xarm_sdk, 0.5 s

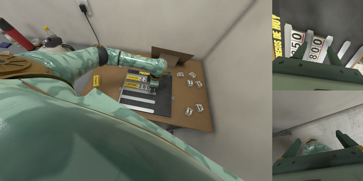R 55 -313 562, -3 -39 -92, -96 -23 13, 110. L 429 104 852, 0 -1 -100, -92 -39 0, 63. Base. Head 32 63. Camera 100 33 1415, 39 24 -89, 53 -85 0
right.set_servo_cartesian([54.7, -313.0, 562.0, 171.7, -21.7, -73.2])
right.set_gripper_position(850)
left.set_servo_cartesian([428.8, 104.2, 852.0, -179.9, -0.4, -66.9])
left.set_gripper_position(486)
base.move(0.0, 0.0, 0.0)
head.move(31.9, 63.0)

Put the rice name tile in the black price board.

right.set_servo_cartesian([54.6, -312.7, 562.2, 171.7, -21.7, -73.2])
left.set_servo_cartesian([381.9, 226.3, 849.1, -180.3, -0.1, -34.2])
base.move(-0.1, 0.0, 0.0)
